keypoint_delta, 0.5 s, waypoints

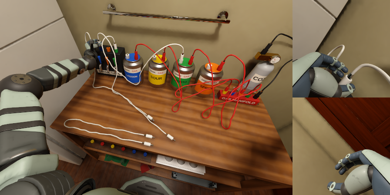R 643 283 226, 36 -15 92, 92 -9 -38, 26, tips 12 20 104, 20 59 105, 5 58 105, -8 34 55. L -284 343 711, 47 6 88, 88 1 -47, 24, tips 13 -21 105, 20 -58 106, 5 -58 105, -8 -34 55. Base. Head 13 50. Camera 583, 0 77 64, 100 0 0

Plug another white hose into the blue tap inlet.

R500500500504500499496501502t500500500i500500500r500500500 L502476500496500502504500498t500500500i500500500m500500500r500500500 B500500500 E499500
